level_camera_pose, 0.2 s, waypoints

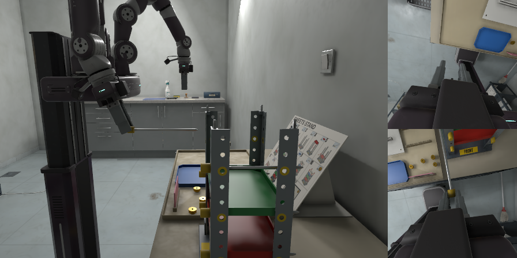R -181 132 674, 37 93 -1, 0 -1 -100, 16. L -50 57 1373, 0 100 0, 0 0 -100, 34. Base. Camera 444, 0 20 98, 100 1 0
R455533418537593499500499400016 L487514593500600500500500400034 B500500500

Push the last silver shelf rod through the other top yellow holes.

R457538414537593499500499400000
